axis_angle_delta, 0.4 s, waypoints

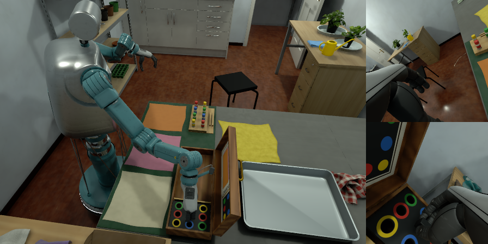R 256 -741 68, -1 0 -100, -52 -85 1, 9, tips 16 35 124, 21 59 125, 5 58 125. L 426 173 227, 9 0 -100, -100 4 -9, 70, tips 15 -4 125, 21 -89 126, 4 -89 125. Base. Camera 32 -1121 927, 34 68 -66, 90 -44 0

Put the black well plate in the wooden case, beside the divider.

right position: 0.1 0.1 -0.5; rotation: 0.80 0.17 0.57 0.9; gripper: 0.0; thumb: 0.0 1.9 -0.7; index: -0.1 -0.9 -0.3; middle: 0.0 -0.9 -0.5
left position: 0.0 0.0 0.0; gripper: 7.0; thumb: 0.0 0.0 0.0; index: 0.0 0.0 -0.1; middle: 0.0 0.0 0.0
base: 0.0 0.0 0.0
